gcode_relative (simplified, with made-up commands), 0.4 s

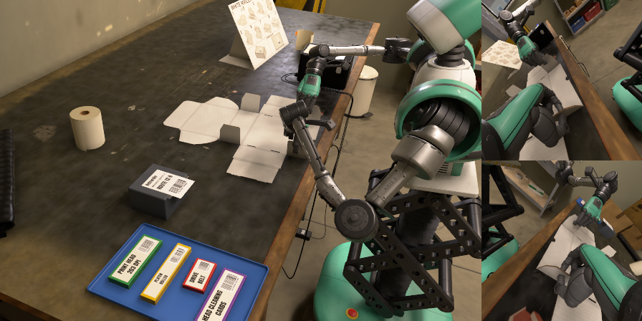R 418 -151 42, 0 6 -100, -7 100 6, 0, tips 18 35 106, 19 50 108, 6 45 63, -10 42 56, -22 42 51. L 396 91 39, 1 -5 -100, -7 100 -6, 0, tips 18 -35 106, 19 -51 107, 6 -45 63, -10 -42 56, -22 -42 51. Base. Camera 205 1149 748, 27 -76 -59, -93 -37 5

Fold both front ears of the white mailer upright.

T1 G91 G1 X-23.3 Y40.6 Z1.1 A-0.2 B0.1 C-6.1 S0.0
T2 G91 G1 X1.6 Y43.3 Z1.3 A0.3 B0.0 C-5.9 S0.0
